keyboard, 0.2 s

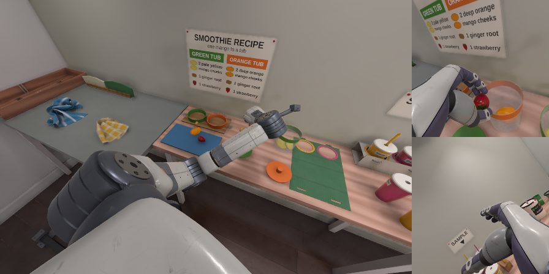R 564 243 -97, 6 2 100, 93 -36 -5, 96, tips 15 -12 123, 21 106 124, 4 106 125, -13 107 122, -28 104 102. L 235 461 557, 28 87 41, 42 27 -87, 30, tips 16 -21 125, 24 -62 125, 6 -69 125, -10 -41 61, -21 -40 55. Base. Head 48 45. Camera 598, 0 71 71, 100 0 0

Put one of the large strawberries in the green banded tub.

L> d45 r6 s5 e4 j2 x15
